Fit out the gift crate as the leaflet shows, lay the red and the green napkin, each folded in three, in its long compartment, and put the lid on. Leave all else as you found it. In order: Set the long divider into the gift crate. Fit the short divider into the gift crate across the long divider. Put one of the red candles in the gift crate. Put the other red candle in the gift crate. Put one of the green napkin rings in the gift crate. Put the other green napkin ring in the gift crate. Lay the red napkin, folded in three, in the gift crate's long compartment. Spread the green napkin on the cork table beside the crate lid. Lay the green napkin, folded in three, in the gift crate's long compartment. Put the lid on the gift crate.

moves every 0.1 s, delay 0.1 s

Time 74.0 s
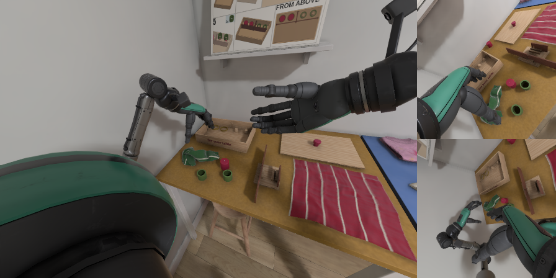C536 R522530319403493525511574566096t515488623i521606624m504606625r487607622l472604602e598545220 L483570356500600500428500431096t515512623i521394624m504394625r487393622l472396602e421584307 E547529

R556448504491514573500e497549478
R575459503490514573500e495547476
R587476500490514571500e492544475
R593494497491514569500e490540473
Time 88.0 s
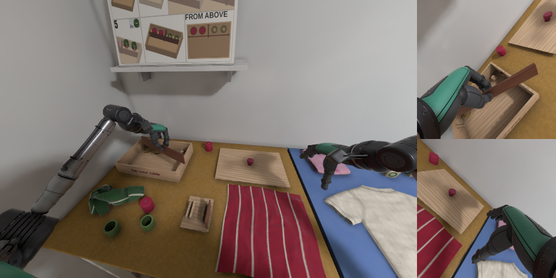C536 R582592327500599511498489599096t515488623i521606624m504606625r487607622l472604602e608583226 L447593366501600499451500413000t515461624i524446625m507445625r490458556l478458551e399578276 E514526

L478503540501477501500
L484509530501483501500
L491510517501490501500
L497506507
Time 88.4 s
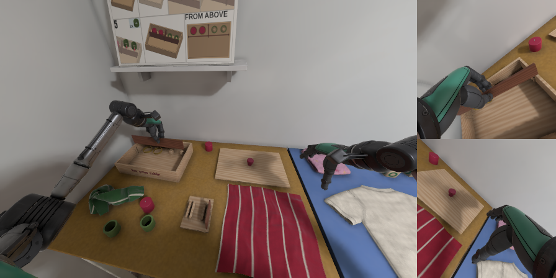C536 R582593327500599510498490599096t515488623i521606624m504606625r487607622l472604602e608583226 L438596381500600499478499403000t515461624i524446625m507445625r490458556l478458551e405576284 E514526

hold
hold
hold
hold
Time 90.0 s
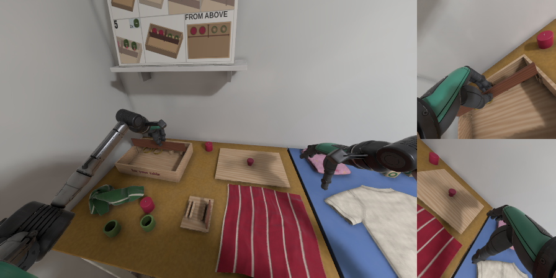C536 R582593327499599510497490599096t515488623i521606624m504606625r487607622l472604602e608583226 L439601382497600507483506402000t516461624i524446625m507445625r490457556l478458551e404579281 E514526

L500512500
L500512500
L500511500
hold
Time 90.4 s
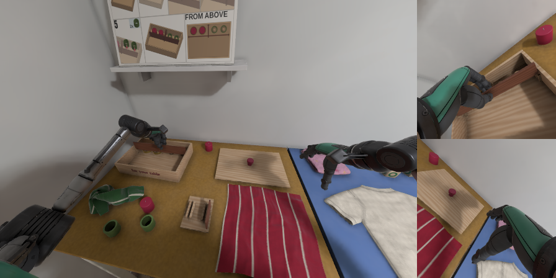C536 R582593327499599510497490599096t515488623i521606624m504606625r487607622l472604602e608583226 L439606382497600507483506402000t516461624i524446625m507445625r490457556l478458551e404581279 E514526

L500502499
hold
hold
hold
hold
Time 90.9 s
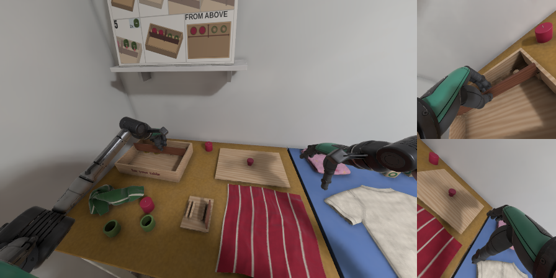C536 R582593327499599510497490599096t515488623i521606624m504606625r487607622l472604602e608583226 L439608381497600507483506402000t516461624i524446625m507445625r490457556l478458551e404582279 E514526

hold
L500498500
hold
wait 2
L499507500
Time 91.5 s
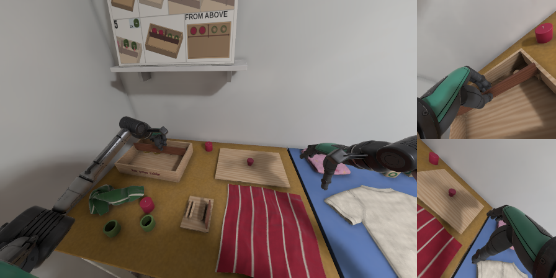C536 R582593327499599510497490599096t515488623i521606624m504606625r487607622l472604602e608583226 L439607382497600507483506402000t516461624i524446625m507445625r490457556l478458551e404581279 E514526

L499514500
L500517500
L500515500
L500510500
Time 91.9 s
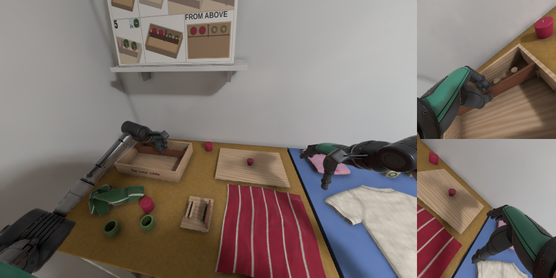C536 R582593327499599510497490599096t515488623i521606624m504606625r487607622l472604602e608583226 L439613382497600507483506402000t516461624i524446625m507445625r490457556l478458551e405583278 E514526

L500504499
hold
hold
Lt502492497i499504498m499504498
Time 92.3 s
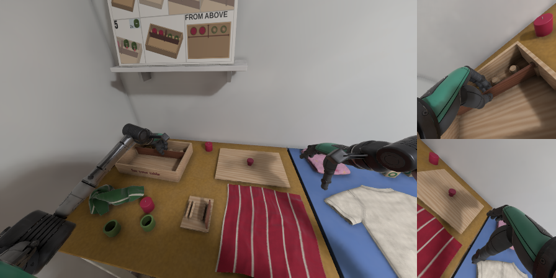C536 R582593327499599511497489599096t515488623i521606624m504606625r487607622l472604602e608583226 L439614382497600507483506402000t516461624i524446625m507445625r490457556l478458551e405583277 E514526

Lt501497499i500501499m500502499
Lt500501500i500499500m500499500
Lt500501500i500499500
Lt500502500i500498500m500498500
Lt500502500i500497500m500497500
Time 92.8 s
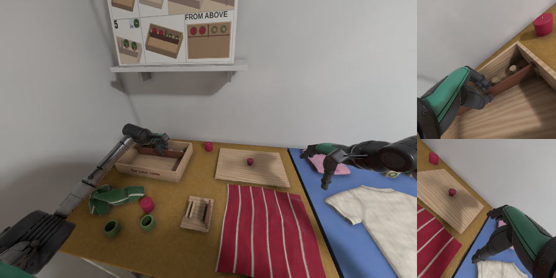C536 R582593327499599510497490599096t515488623i521606624m504606625r487607622l472604602e608583226 L439614382497600507483506402003t516463624i524445625m507444625r490457556l478458551e405583277 E514526

Lt500506500i500493500m500494500r500501501l500501501
Li500493500m500494500r500502504
Lt500505500i499495500l501502505
Lr500501507l500501504
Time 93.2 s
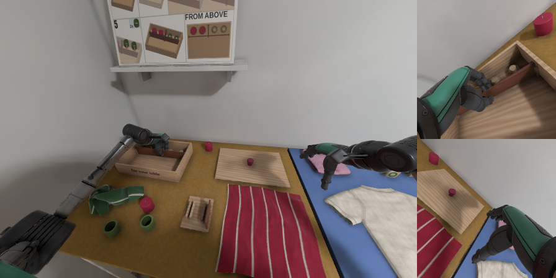C536 R582593327499599510497490599096t515488623i521606624m504606625r487607622l472604602e608583226 L439615381497600507483506402015t515468624i524438625m507438625r490459558l478459552e405583277 E514526

L500497500l501501506
L500484500m499500500r500500504
L501471498r500500502l501501503
L507465490499505500500r500500502
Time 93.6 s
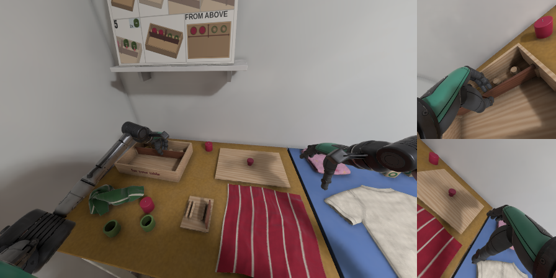C536 R582593327499599510497490599096t515488623i521606624m504606625r487607622l472604602e608583226 L439610381497600507483506402017t515470624i523437625m506437625r490459564l479461558e405583278 E514526

L515470479498512500500l500500501
L524481467498519499500l500500501
L531493458497524499500
L533500453496526499500
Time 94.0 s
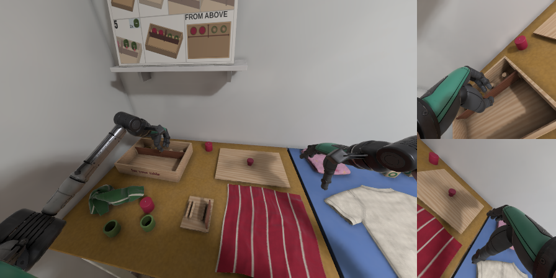C536 R582593327499599510497490599096t515488623i521606624m504606625r487607622l472604602e608583226 L446600371498600505465504407017t515470624i523437625m506437625r490459566l479461559e401580277 E514526

L534501453496527499500
L533501454496528499500
L533500454496529499500
L533501454496529499500
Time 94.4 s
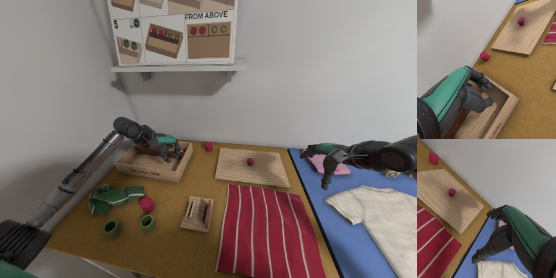C536 R582593327499599510497490599096t515488623i521606624m504606625r487607622l472604602e608583226 L460600352500600501432501427017t515470624i523437625m506437625r490459566l479461560e397581271 E514526

L533501454496528498500
L533501454495528498500
L533500454495528499500
L534500454496528499500
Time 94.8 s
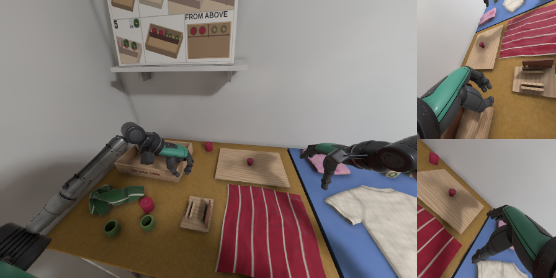C536 R582592327499599510497490599096t515488623i521606624m504606625r487607622l472604602e608583226 L473600333501600495409499459017t515470624i523437625m506437625r490459566l479461560e397582270 E514526

L535501453496528499500
L535502453496527499500
L533503455496526499500
L527508462496522499500
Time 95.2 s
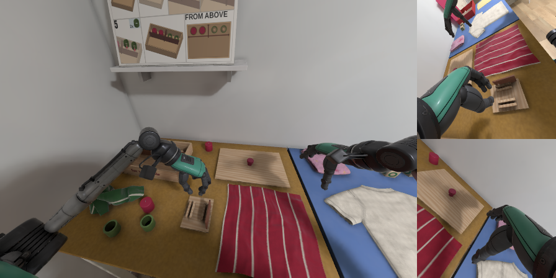C536 R582593327500599510497490599096t515488623i521606624m504606625r487607622l472604602e608583226 L486601316499600491400498493017t515470624i523437625m506437625r490459566l479461560e402585273 E514526

L520512472497518499500
L511509485498510499500
L504504495499504499500
hold
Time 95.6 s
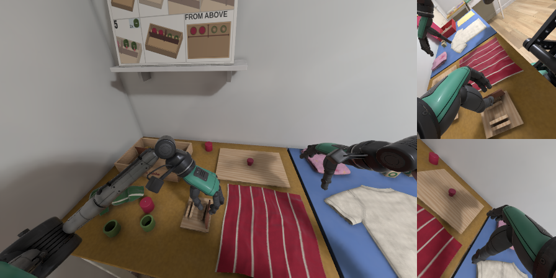C536 R582593327499599510498490599096t515488623i521606624m504606625r487607622l472604602e608583226 L494604303497599488402500518017t515470624i523437625m506437625r490459566l479461560e408588275 E514526

hold
hold
L501509500500499500500
L503519501500498500500
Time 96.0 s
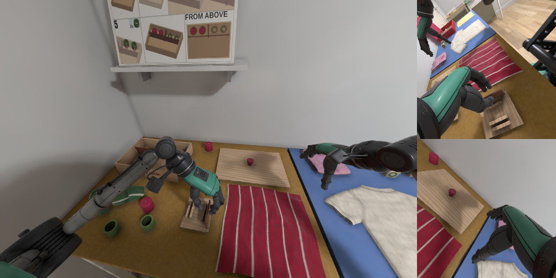C536 R582593327499599510497489599096t515488623i521606624m504606625r487607622l472604602e608583226 L495605303498599488402500519017t515470624i523437625m506437625r490459566l479461560e408588275 E514526

L503522501
L501517500
L500509500
hold
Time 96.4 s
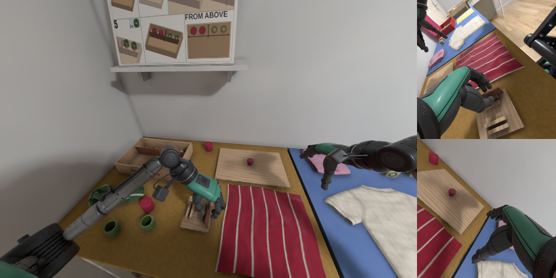C536 R582593327499599510497490599096t515488623i521606624m504606625r487607622l472604602e608583226 L495613304498599488401500517017t515470624i523437625m506437625r490459566l479461560e408590272 E514526

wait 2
Lt500496500i500504500m500504500
hold
Li500504500m500504500
Lt499497500i500505500m500505500
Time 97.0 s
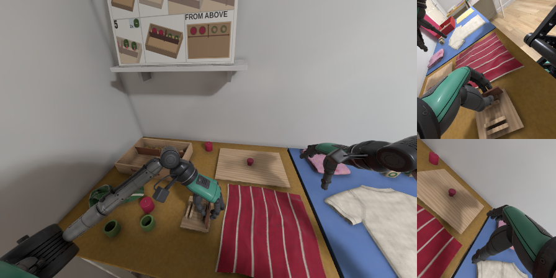C536 R582593327499599510497490599096t515488623i521606624m504606625r487607622l472604602e608583226 L495613304498599488401500517011t516466624i524440625m506440625r490459566l479461560e408590272 E514526

Lt499497500
Lt500497500i500505500m500505500
Lt500496500i500505500m500505500
Lt500496500i500505500m500505500
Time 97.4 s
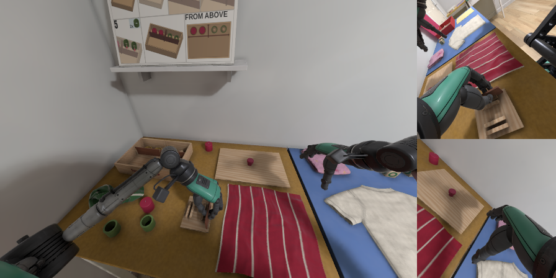C536 R582593327499599510497490599096t515488623i521606624m504606625r487607622l472604602e608583226 L495613304498599488401500517003t515464624i524445626m506445625r490459566l479461560e408590272 E514526

Lt500498499i500501499m500501499
Lt501493498i499502499m500502498r500500498l500500498
Lt501489496i499503498m500504497r500500497
Li499504498l501500497
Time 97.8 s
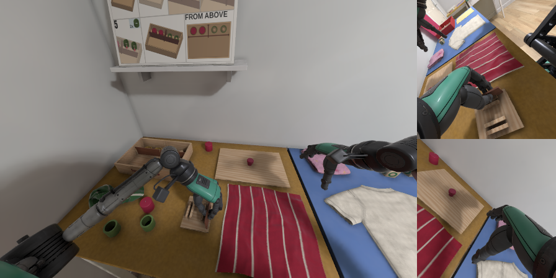C536 R582593327499599510497490599096t515488623i521606624m504606625r487607622l472604602e608583226 L495613304498599488401500517001t515463624i524446626m506446625r490459565l479461559e408590272 E514526

L500494500t501489496i499506497m500506497r500500497l501499497
L500484500r500500497
L500471500i498506498l500500498e505497509
L499460501500499500500r500500497l500500498
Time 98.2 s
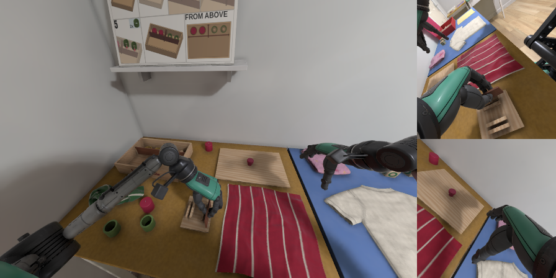C536 R582593327499599510497490599096t515488623i521606624m504606625r487607622l472604602e608583226 L495609304498599488401500517000t515462624i524447625m507446625r490459561l479460555e408589273 E514526

L495460507500493500500
L487469517500483500500r500500497l500499498
L481481525500475500500
L479492528500471500500
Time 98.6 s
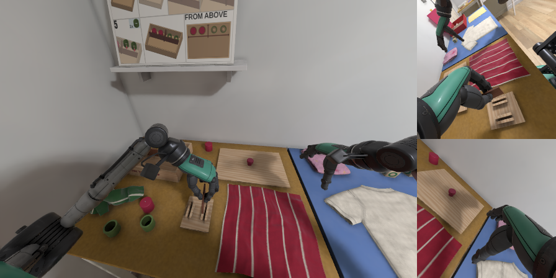C536 R582593327499599510498490599096t515488623i521606624m504606625r487607622l472604602e608583226 L492594309500599488400500501000t515462624i523447625m507446625r491459558l479460553e408586277 E514526

L480498529500471500500r499499498l500499498
L481500528500471500500
L481500527500470500500
L481499527500470501500t502489497r500498499e492500491
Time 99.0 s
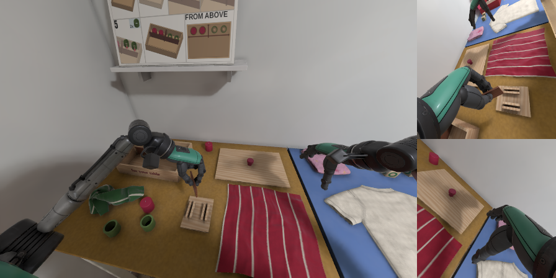C536 R582593327499599510497490599096t515488623i521606624m504606625r487607622l472604602e608583226 L484593321506599488409500460000t515462624i523447625m507446625r490459556l478459551e401584273 E514526

L481499527500471501500
L481500527501471501500
L481500527501470500500
L480500527500470500500
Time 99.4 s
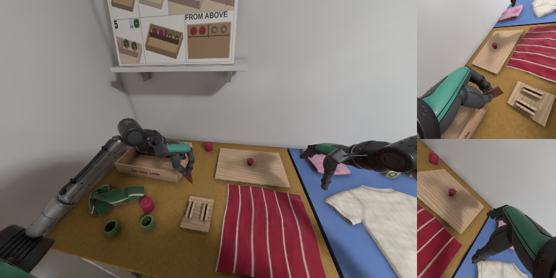C536 R582593327499599510497489599096t515488623i521606624m504606625r487607622l472604602e608583226 L476593332509599491434500425000t515462624i523447625m507446625r490457556l478459551e398584270 E514526

L480500528500471500500
L480500528500471501500
L480500529500470501500
L479499530500470501500
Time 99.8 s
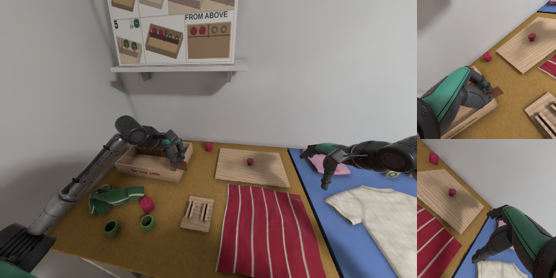C536 R582593327499599510498490599096t515488623i521606624m504606625r487607622l472604602e608583226 L468593344512599495471499404000t515462624i523447625m507446625r490457556l478459551e399584270 E514526

L479500529501471500500
L480500528501471500500
L481500528500470500500t502489496i500505498m499506497
L481499528500470501500
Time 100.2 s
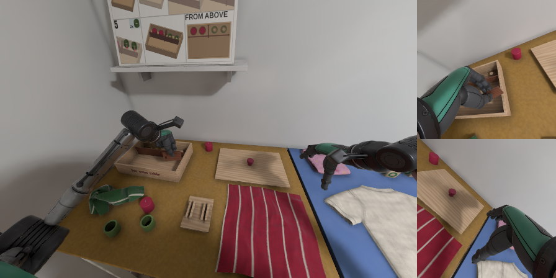C536 R582593327500599511498489599096t515488623i521606624m504606625r487607622l472604602e608583226 L459593357514599501513499401000t515462624i523447625m507446625r490457556l478459551e403584275 E514526

L481500527500470501500
L482500526500471500500
L483500526500471500500
L482500526500471500500
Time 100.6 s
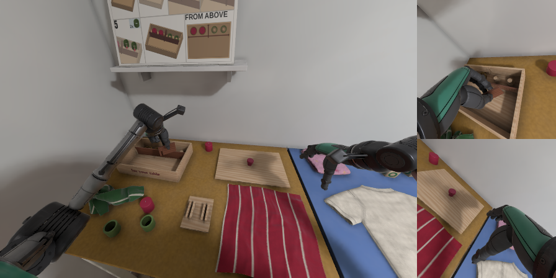C536 R582593327500599510498490599096t515488623i521606624m504606625r487607622l472604602e608583226 L451593369512599506553499415000t515462624i524447625m507446625r490457556l478459551e410583282 E514526

L482500526500470501500
L482500527500470501500
L482500528500471500500
L482500528500471500500
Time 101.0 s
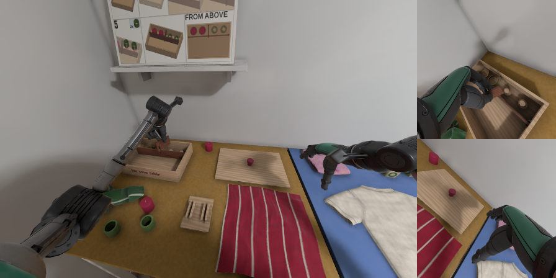C536 R582593327500599511498489599096t515488623i521606624m504606625r487607622l472604602e608583226 L444593379508599510581499441000t515462624i524447625m507446625r490457556l478459551e421580291 E514526

L484503525500474500500
L488509519500480500500
L492510512500488500500
L496505505500495500500
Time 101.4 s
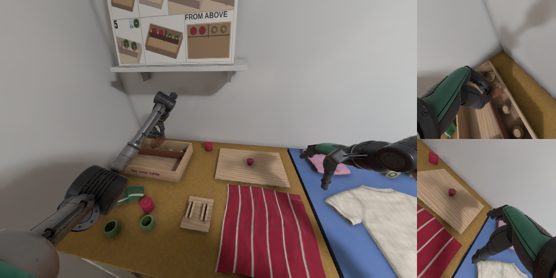C536 R582593327500599510498490599096t515488623i521606624m504606625r487607622l472604602e608583226 L437596390504599512597499476000t515462624i524447625m507446625r490457556l478459551e431572299 E514526

hold
hold
hold
hold
L500504499502499503500
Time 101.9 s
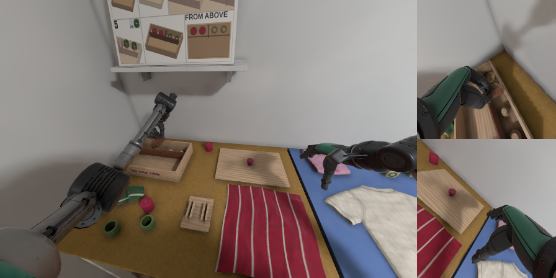C536 R582593327499599510497489599096t515488623i521606624m504606625r487607622l472604602e608583226 L436596391504599513598499478000t515462624i524447625m507446625r490457556l478459551e433570300 E514526

L499508498504498505500
L500507498503499504500
hold
L500499500
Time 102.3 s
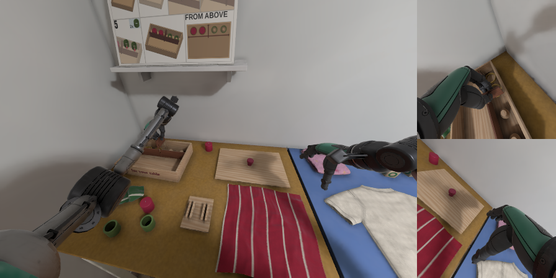C536 R582593327499599510497490599096t515488623i521606624m504606625r487607622l472604602e608583226 L436598390499599516598504480000t515462624i524447625m507446625r490457556l478459551e432573299 E514526

hold
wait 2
L500505499
L499509499501500501500
L499512499
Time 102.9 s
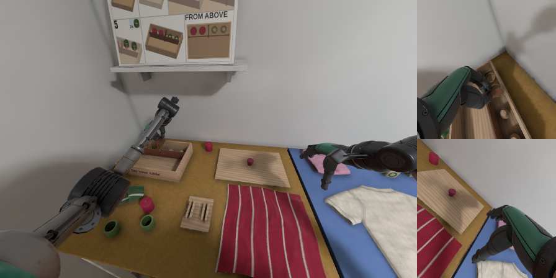C536 R582593327499599510497489599096t515488623i521606624m504606625r487607622l472604602e608583226 L436600390499599516598504479000t515462624i524447625m507446625r490457556l478459551e432573299 E514526

L500511500
L500511500
L500511500
L500507500
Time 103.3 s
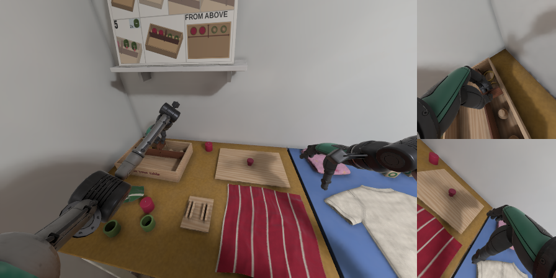C536 R582593327499599510497490599096t515488623i521606624m504606625r487607622l472604602e608583226 L436605390498598517598505479000t515462624i524447625m507446625r490457556l478459551e432575298 E514526

hold
hold
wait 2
L500501499t503489496i498504499
L500503499499500499500
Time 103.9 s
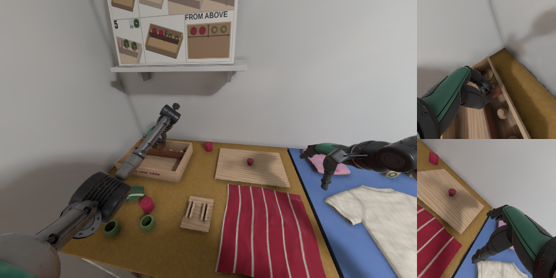C536 R582593327499599510497490599096t515488623i521606624m504606625r487607622l472604602e608583226 L436606390498598517598505479000t515462624i524447625m507446625r490457556l478459551e432576297 E514526

L500505500
L500504500
Li499506498
L500501500
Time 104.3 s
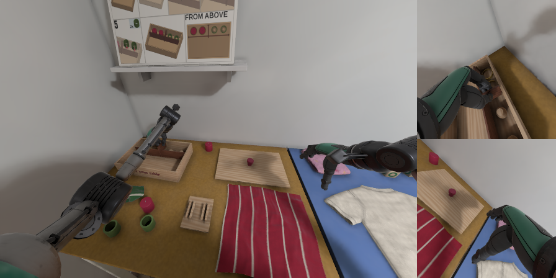C536 R582593327499599510497490599096t515488623i521606624m504606625r487607622l472604602e608583226 L436607390499599516598504479000t516461624i524446626m507446625r490457556l478459551e433576297 E514526

L500501500
hold
hold
L500497500
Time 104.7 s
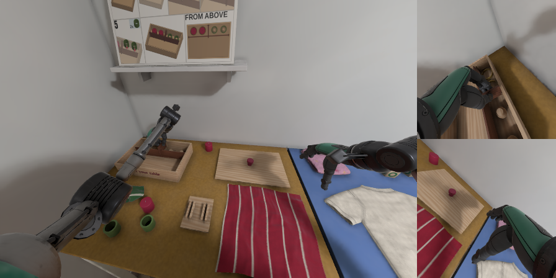C536 R582593327499599510497490599096t515488623i521606624m504606625r487607622l472604602e608583226 L436608390499599516598504479000t516461624i524446626m507447625r490457556l478459551e433576297 E514526

L499494500
hold
hold
L500499499
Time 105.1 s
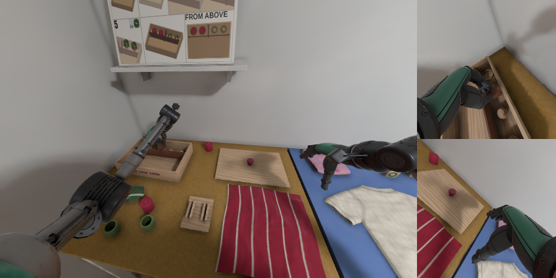C536 R582593327499599510497490599096t515488623i521606624m504606625r487607622l472604602e608583226 L436606390499599516598504479000t516461624i524446626m507447625r490457556l478459551e433576297 E514526

Lt501489497m499505498
hold
hold
L500499500501500501500
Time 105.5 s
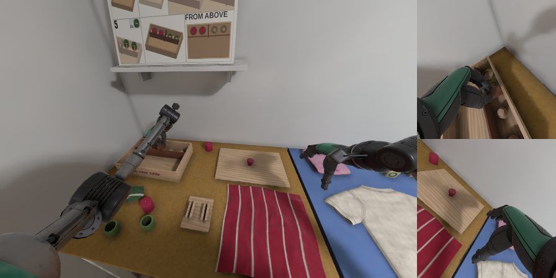C536 R582593327499599510497490599096t515488623i521606624m504606625r487607622l472604602e608583226 L436606390499599516598504479000t516461624i524446626m506446625r490457556l478459551e433576297 E514526

L501499500502501502500
L501500499503503502500
L501500499503504503500
L500500499503503503500
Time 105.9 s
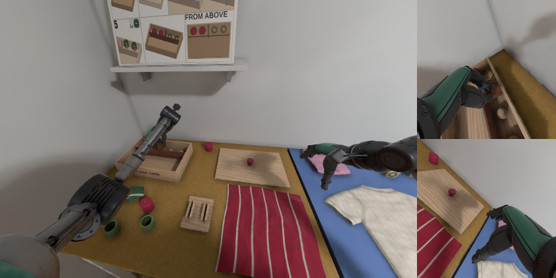C536 R582593327499599510497490599096t515488623i521606624m504606625r487607622l472604602e608583226 L436606390497598519597507477000t516461624i524446626m506446625r490457556l478459551e432577296 E514526

L500499499503503503500
L500499499503502503500
L501499499502502502500
hold
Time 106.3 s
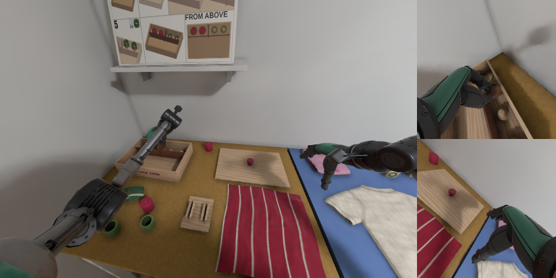C536 R582593327499599510497490599096t515488623i521606624m504606625r487607622l472604602e608583226 L436606390494597524596513474000t516461624i524446626m506446625r490457556l478459551e430579295 E514526

L500500500
hold
hold
hold
L500501499
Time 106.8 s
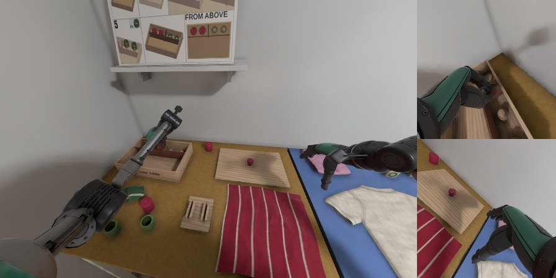C536 R582593327499599510497490599096t515488623i521606624m504606625r487607622l472604602e608583226 L436606390494597524595513473000t516461624i524446626m506446625r490457556l478459551e429579294 E514526

L500503499
L500504499
L500503500t500490496
L500502500
